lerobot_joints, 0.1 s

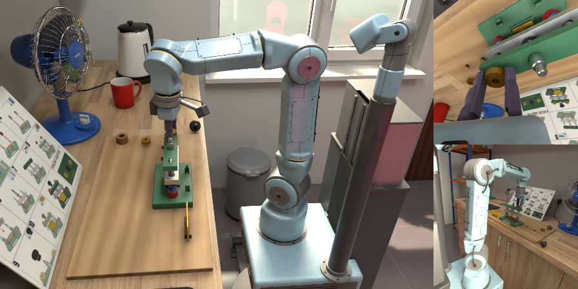R joints 37 -4 42 98 -29 102 -14, 402 50 153, 0 0 -100, 23 97 0, 27. Torso joints 326. Base. Camera 358 889 664, -8 -84 -54, -100 8 1
{"j1.pos": 37.1, "j2.pos": -3.8, "j3.pos": 42.3, "j4.pos": 97.7, "j5.pos": -29.5, "j6.pos": 102.5, "j7.pos": -13.5, "grip.pos": 38, "t1.pos": 326.3, "forward.pos": 0.0, "left.pos": 0.0, "turn_left.pos": 0.0}

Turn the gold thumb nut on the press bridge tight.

{"j1.pos": 37.7, "j2.pos": -2.6, "j3.pos": 43.1, "j4.pos": 96.9, "j5.pos": -30.3, "j6.pos": 102.6, "j7.pos": 10.5, "grip.pos": 31, "t1.pos": 326.3, "forward.pos": 0.0, "left.pos": 0.1, "turn_left.pos": 0.0}
